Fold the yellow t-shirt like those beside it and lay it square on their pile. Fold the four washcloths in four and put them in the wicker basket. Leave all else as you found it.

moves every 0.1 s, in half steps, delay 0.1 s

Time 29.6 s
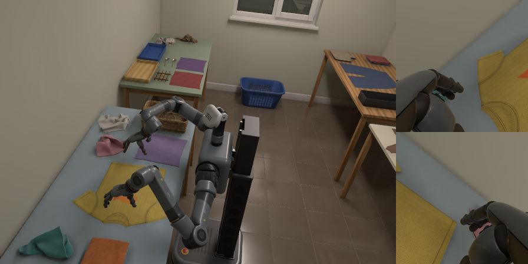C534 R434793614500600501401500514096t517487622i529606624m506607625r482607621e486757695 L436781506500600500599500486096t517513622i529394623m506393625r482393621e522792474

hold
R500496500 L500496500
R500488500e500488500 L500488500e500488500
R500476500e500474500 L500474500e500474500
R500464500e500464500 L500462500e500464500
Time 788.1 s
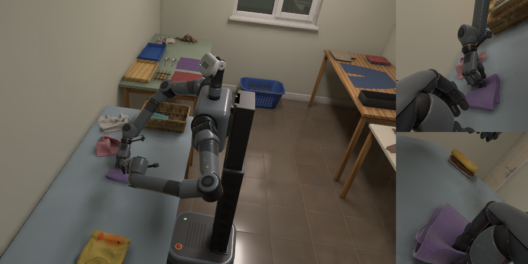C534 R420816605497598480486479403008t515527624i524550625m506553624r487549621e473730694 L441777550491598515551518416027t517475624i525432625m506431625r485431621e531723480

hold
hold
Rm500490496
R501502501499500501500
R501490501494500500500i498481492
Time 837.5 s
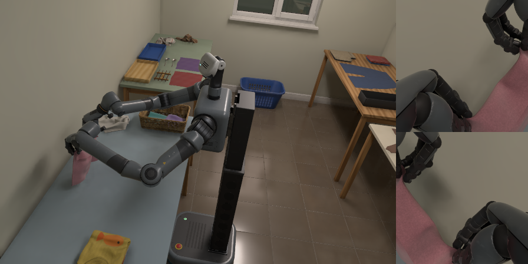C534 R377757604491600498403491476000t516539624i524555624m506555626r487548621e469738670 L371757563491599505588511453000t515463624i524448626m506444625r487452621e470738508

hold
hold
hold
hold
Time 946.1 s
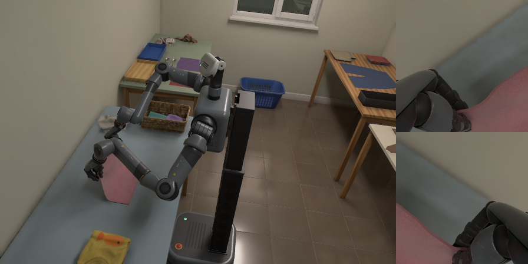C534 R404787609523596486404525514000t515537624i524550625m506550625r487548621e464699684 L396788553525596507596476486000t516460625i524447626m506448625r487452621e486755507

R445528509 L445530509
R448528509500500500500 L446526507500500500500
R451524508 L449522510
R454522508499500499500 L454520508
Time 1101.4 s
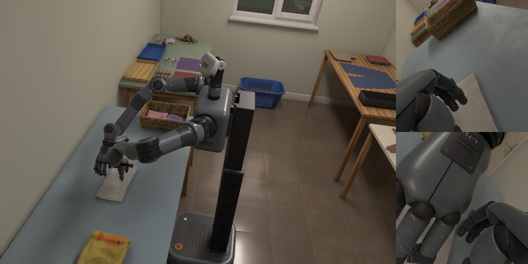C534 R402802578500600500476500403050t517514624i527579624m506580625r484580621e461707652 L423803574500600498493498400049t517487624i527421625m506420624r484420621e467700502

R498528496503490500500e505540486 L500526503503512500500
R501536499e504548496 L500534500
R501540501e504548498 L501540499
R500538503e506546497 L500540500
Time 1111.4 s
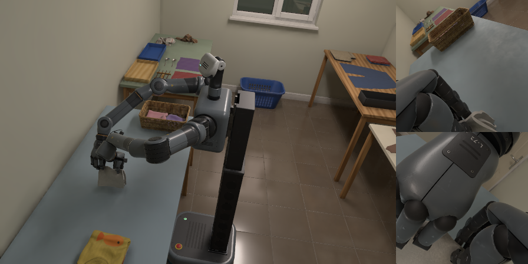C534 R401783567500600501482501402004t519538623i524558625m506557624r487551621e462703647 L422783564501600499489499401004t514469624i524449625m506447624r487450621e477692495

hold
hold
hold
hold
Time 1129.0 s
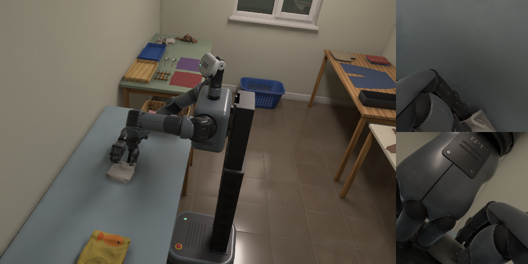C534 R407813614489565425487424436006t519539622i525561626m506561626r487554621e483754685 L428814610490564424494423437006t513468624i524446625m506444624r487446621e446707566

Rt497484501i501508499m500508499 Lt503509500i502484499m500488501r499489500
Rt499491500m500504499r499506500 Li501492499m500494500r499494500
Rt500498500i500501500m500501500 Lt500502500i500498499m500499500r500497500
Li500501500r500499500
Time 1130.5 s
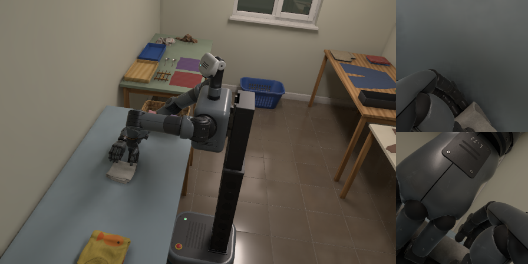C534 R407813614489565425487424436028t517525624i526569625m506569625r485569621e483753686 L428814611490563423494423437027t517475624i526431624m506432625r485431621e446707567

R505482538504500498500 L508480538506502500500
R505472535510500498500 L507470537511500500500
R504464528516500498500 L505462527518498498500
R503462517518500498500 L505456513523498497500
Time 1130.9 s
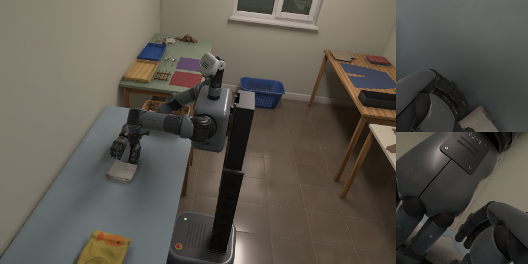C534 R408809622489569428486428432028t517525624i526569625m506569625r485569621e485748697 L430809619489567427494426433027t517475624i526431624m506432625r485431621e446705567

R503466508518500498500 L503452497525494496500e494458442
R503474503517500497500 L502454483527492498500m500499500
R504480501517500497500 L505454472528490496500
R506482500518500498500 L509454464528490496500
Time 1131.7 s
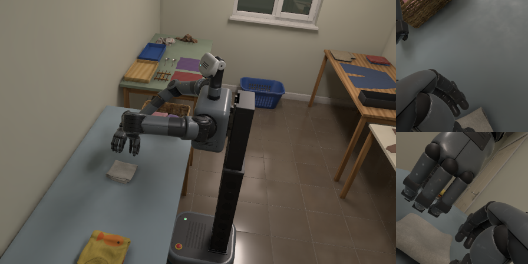C534 R411800624492586450484450415028t517525624i526569625m506569625r485569621e483732708 L433791609499592461502461408028t517475624i526431624m506431625r485431621e451691529

R507494496514500500500 L508472442517484500500e543478420
R507496498513500498500 L504472438513482501500
R507496496511500497500 L505474431510480501500
R507496493510500498500 L505476425510480501500
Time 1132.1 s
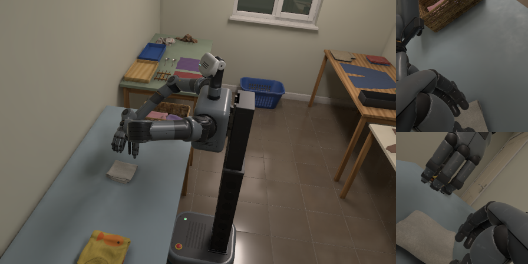C534 R412799624493591460483459410028t517525624i526569625m506569625r485569621e482726709 L435785597502596473514473405028t517475624i526431624m506431625r485431621e462687511

R508496491510500498500 L503478421510482504500
R507496493510500498500 L501480418510482504500
R507496493510500498500 L501482418510482501500
R505496491508500497500 L501486418508484500500
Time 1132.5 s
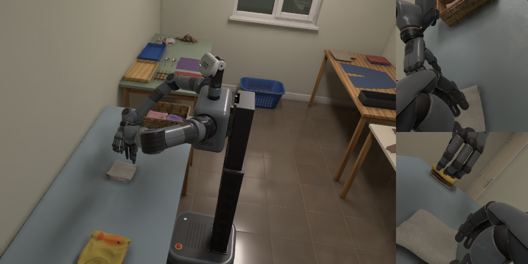C534 R414799622494594467483466408028t517525624i526569625m506569625r485569621e480722708 L436780580503598481528481406028t517475624i526431624m506431625r485431621e479686495

R505498491507500498500 L502488419507486501500
R505500491507500498500 L499490422507486501500
R505498491507498498500 L499492428507486501500
R505498491507498498500 L498494432504488501500
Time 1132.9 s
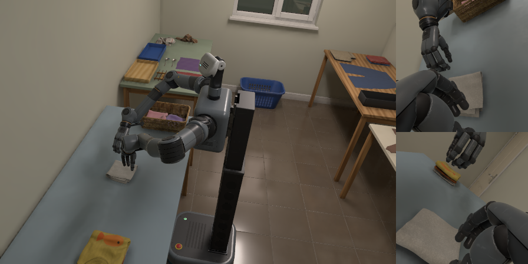C534 R415799621495596472482472406028t517525624i526569625m506569625r485569621e478718707 L436778563504599488538488408028t517475624i526431624m506431625r485431621e497686487

R504500493506500500500 L498496441504490501500
R504500493504500498500 L499496452504492501500
L499498472
hold
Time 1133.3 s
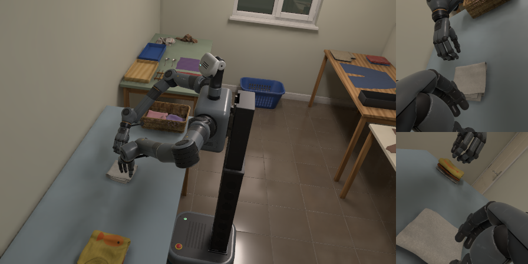C534 R416799619496597476483476405028t517525624i526569625m506569625r485569621e477716706 L436777551503600492545492411028t517475624i526431624m506431625r485431621e506686484

hold
hold
hold
R505508491501500501500t500497500i500503500m500503500r500503500
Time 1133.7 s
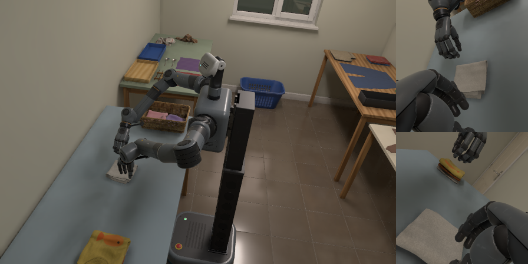C534 R416799619496597476483476405028t517525624i526569625m506569625r485569621e477716706 L436777551503600492545491411028t517475624i526431624m506431625r485431621e506686484

R512518484t500492500i501508500m500508500r499508500
R518528478503498500500t500488500i501512500m500512500r499511500
R516534477503498500500i501509500m500509500
R514538480
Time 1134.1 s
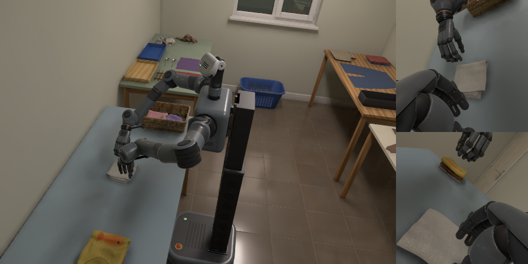C534 R419803616496597477484477404046t517516624i526578625m506579625r485578621e476719703 L436777551503600492545491411028t517475624i526431624m506431625r485431621e506686484

R511542486503500500500r500502500
R507538490
R504530496503500500500
R503518497
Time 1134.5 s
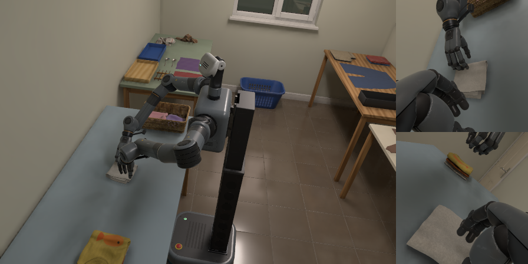C534 R420811613497598479484478404052t516512624i527581625m506581625r484581621e475724701 L436777551503600492545491411028t517475624i526431624m506431625r485431621e506686484

hold
hold
hold
R501504499
R501510499501500501500
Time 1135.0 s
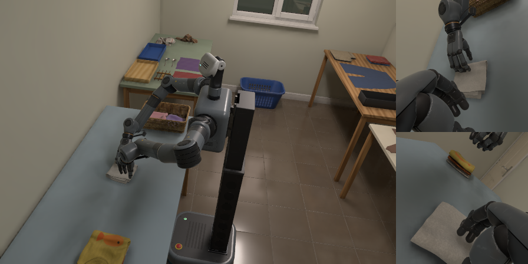C534 R421813613497598479484479404052t516512624i527581625m506581625r484581621e475725700 L436777551503600492545491411028t517475624i526431624m506431625r485431621e506686484

R501516499
R500518500
R500518500
R500518500
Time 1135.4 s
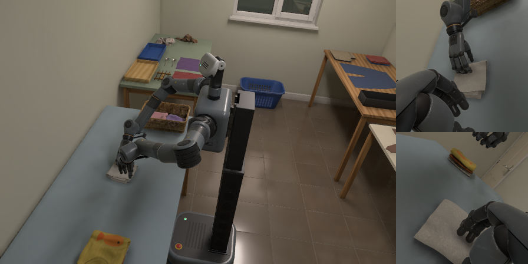C534 R421816612496598480484480403052t516512624i527581625m506581625r484581621e475728699 L436777551503600492545491411028t517475624i526431624m506431625r485431621e506686484

R501514499
R503514500
R501510501
R501508501
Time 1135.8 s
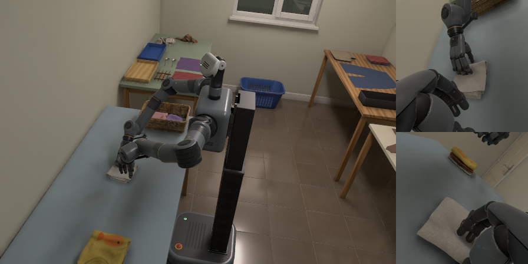C534 R421817612496598480484480403052t516512623i527581625m506581625r484581621e475728699 L436777551503600492545491411028t517475624i526431624m506431625r485431621e506686484

Rt501500500
R501506501
hold
Ri500499500
hold
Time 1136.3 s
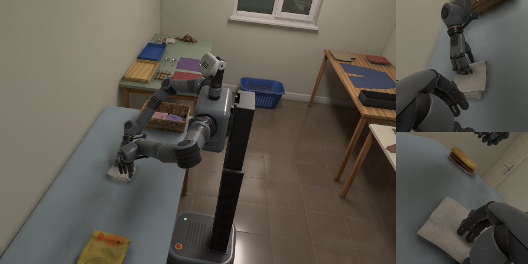C534 R421817612496598480484480403052t517513623i527581625m506581624r484581621e475728699 L436777551503600492545491411028t517475624i526431624m506431625r485431621e506686484

Rm500499499
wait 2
R501504499t500505500i500495500m500495500r500495500
R501504496m500496501
R501504493i500495500m500496501r500495500
R500504494t500504500i500495500m500496500r500495500
R500504494t500504500i500495500m500495500r500495500
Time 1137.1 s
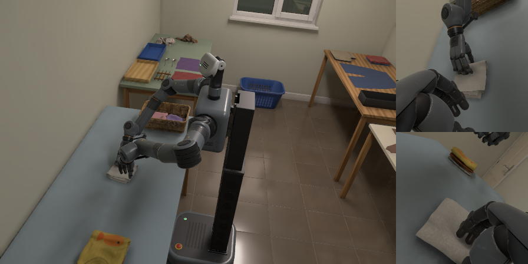C534 R421817611496598480484479403042t517518623i526576625m506576624r485575621e475728698 L436777551503600492545491411028t517475624i526431624m506431625r485431621e506686484

R501504493i500495500m500495500r500495500
R500504494t500504500i500495500m500496500r500494500
R498504493t500504500i500495500m500495500r500495500
R498504493t500504500i500495500m500496500r500494500
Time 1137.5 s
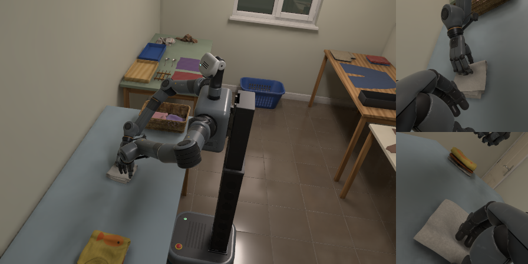C534 R420817610496598479484479404031t517522623i526570625m506570624r485569621e474729697 L436777551503600492545491411028t517475624i526431624m506431625r485431621e506686484

R500504494t500504500i500495500m500496500r501494500
R500504494t500504500i500495500m500496500r500494500
R500506494t500504500i500495500m500496501r501494500
R500506494t500505500i500495500m500496501r501494500
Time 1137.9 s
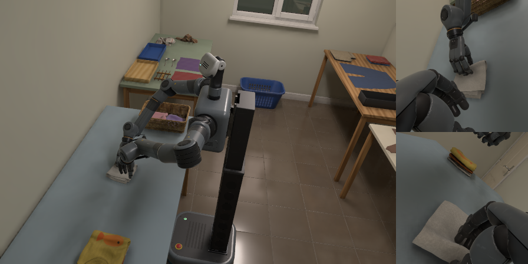C534 R420817608496598479484479404023t517525624i525565625m506565624r486562621e474729696 L436777551503600492545491411028t517475624i526431624m506431625r485431621e506686484

R500504494t500505500i499495500m500496501r501494499
R498506493t500507500i499494500m500495500r501493499
R498506493t501503500i499493500m500495500r501494500
R500506494i499492499m500494500r500495500
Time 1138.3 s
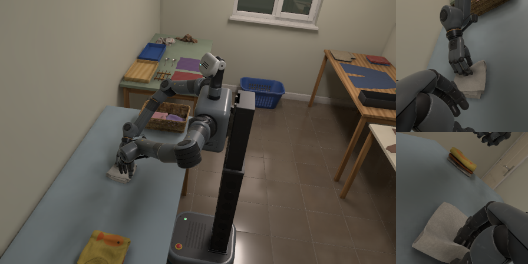C534 R420817607496598480484479404018t516526625i525560626m506560625r487555621e473729695 L436777551503600492545491411028t517475624i526431624m506431625r485431621e506686484

R500506494t501503499i499491499m500494500r501494500
R500506494i499491499m500494500r501494499
R500506497i500497499m500493499
Rm500493499
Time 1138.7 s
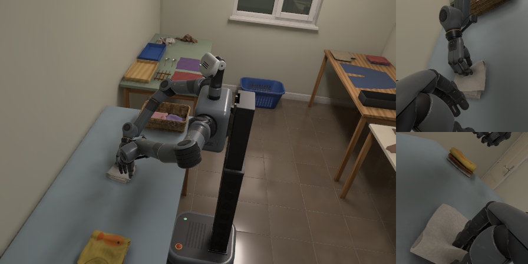C534 R420816606496598480484479403015t516523625i524554626m506555626r487549621e473728695 L436777551503600492545491411028t517475624i526431624m506431625r485431621e506686484

R501506501t501508499i500497499m500498499
Rt502519496i499489497m500495497
Rt503529491i499482494m500492495
Rt503535487i498479491m500489494
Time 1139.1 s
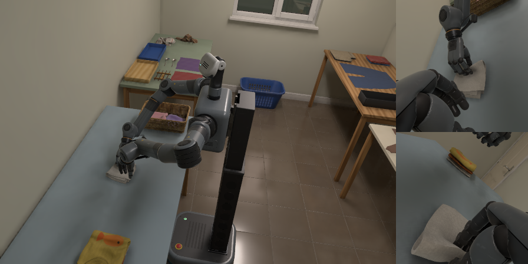C534 R420816606496598480484479403008t517529624i524552625m506554625r487548621e473728695 L436777551503600492545491411028t517475624i526431624m506431625r485431621e506686484

Ri498480491
hold
R500502500i498480491m500489495
R500492500499500499500t503532488
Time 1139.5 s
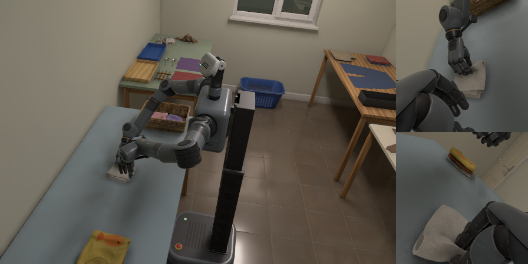C534 R420816606496598480484479403006t517530624i524552625m506553625r487548621e473728695 L436777551503600492545491411028t517475624i526431624m506431625r485431621e506686484

R500480497496500499500m500488495
R498468496t504532487i498479490
R498458493496498499500t504532487m500487494
R498452493494498500500
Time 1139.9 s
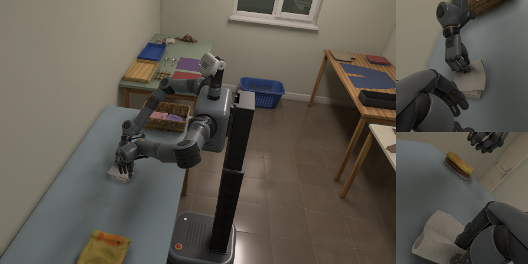C534 R420810605497597477484477404005t517531624i524552625m506553626r487548621e472725696 L436777551503600492545491411028t517475624i526431624m506431625r485431621e506686484

R500448494494500500500
R498444496494500500500t504533487
R500442494
R501440493496500502500
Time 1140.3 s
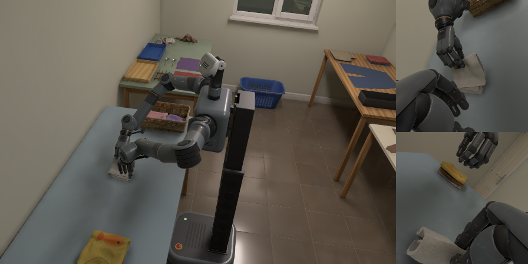C534 R420798603496596474485473405005t517531624i524552625m506553626r487548621e473718699 L436777551503600492545491411028t517475624i526431624m506431625r485431621e506686484

R503442494496500502500
R503444497
R502446504497500500500
R506450511496502499500
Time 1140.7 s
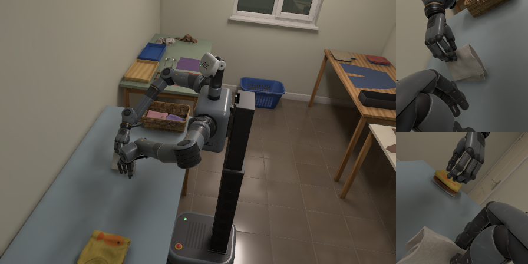C534 R420786603495596472485471405005t517531624i524552625m506553626r487548621e473710702 L436777551503600492545491411028t517475624i526431624m506431625r485431621e506686484

R509454517
R509460520
R509466520
R509472517499500501500
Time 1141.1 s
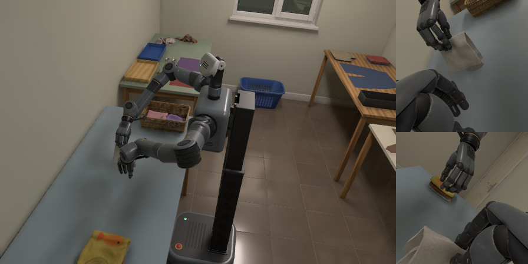C534 R422777607495595470484470406005t517531624i524552625m506553626r487548621e477704707 L436777551503600492545491411028t517475624i526431624m506431625r485431621e506686484

R506482511
R503492506
hold
hold
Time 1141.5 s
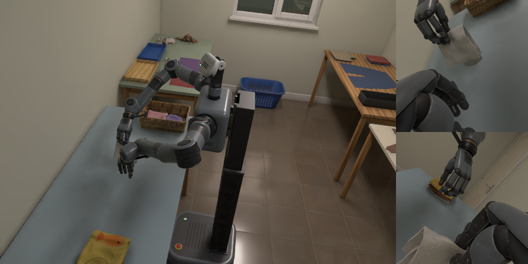C534 R423774608495595470484469406005t517531624i524552625m506553626r487548621e478703709 L436777551503600492545491411028t517475624i526431624m506431625r485431621e506686484

hold
hold
hold
hold
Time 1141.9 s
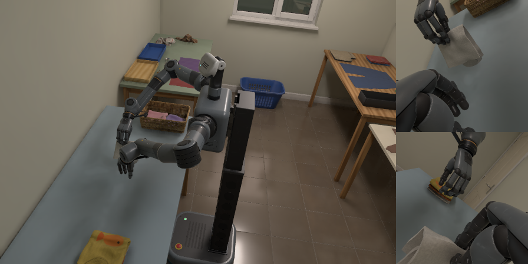C534 R423775608495595470484469406005t517531624i524552625m506553626r487548621e478703709 L436777551503600492545491411028t517475624i526431624m506431625r485431621e506686484

hold
hold
hold
hold
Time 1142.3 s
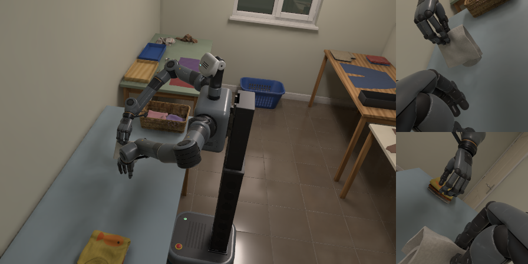C534 R423775608495595470484469406005t517531624i524552625m506553626r487548621e478703709 L436777551503600492545491411028t517475624i526431624m506431625r485431621e506686484

hold
hold
hold
hold
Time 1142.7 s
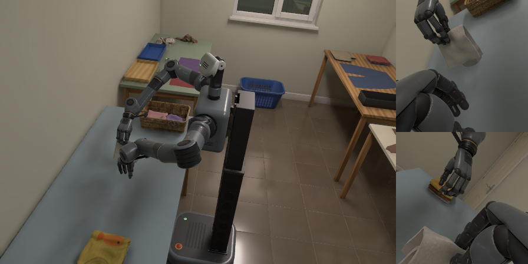C534 R423775608495595470484469406005t517531624i524552625m506553626r487548621e478703708 L436777551503600492545491411028t517475624i526431624m506431625r485431621e506686484

hold
hold
hold
hold
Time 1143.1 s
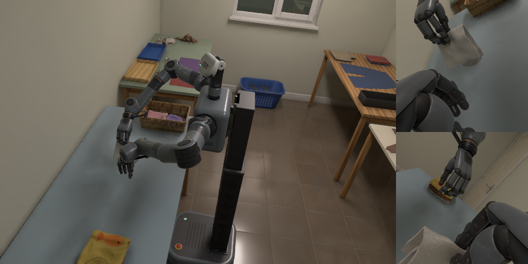C534 R423775608495595470484469406005t517531624i524552625m506553626r487548621e478703708 L436777551503600492545491411028t517475624i526431624m506431625r485431621e506686484

hold
hold
hold
hold
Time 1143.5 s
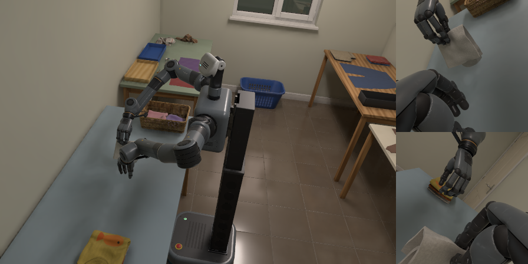C534 R423775608495595470484469406005t517531624i524552625m506553626r487548621e478703709 L436777551503600492545491411028t517475624i526431624m506431625r485431621e506686484

hold
hold
hold
R507496513
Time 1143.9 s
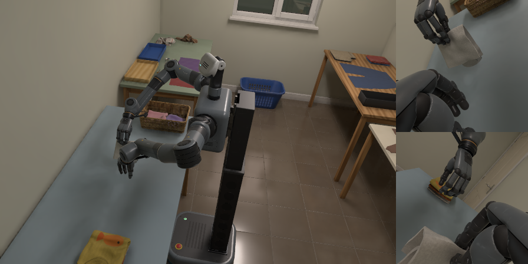C534 R423775608495595470484469406005t517531624i524552625m506553626r487548621e478703709 L436777551503600492545491411028t517475624i526431624m506431625r485431621e506686484

R513490527
R519488535
R522486538
R524486542
